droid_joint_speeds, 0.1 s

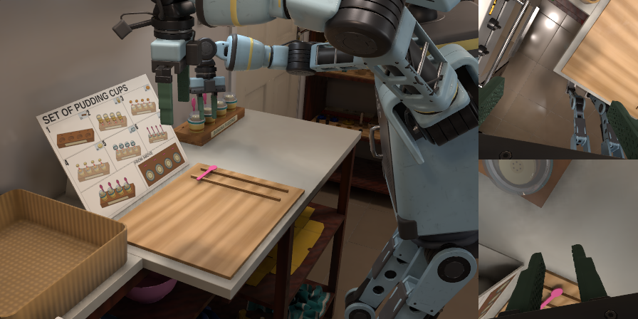R joints 83 36 -57 58 78 -99 80, 581 -327 978, -9 20 -98, -88 -47 -2, 30. L joints -25 142 41 75 129 -91 20, 507 362 1255, 0 0 -100, 0 -100 0, 110. Torso joints 494. Base. Camera 290 1198 1560, 11 -90 -43, -99 -13 2

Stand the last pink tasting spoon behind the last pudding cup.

[-0.35, 0.06, 0.32, 0.26, 0.33, 0.20, 0.63, 0.73, 0.00, 0.00, 0.00, 0.00, 0.00, 0.00, 0.00, 0.00, 0.000, 0.000, 0.000, 0.00]
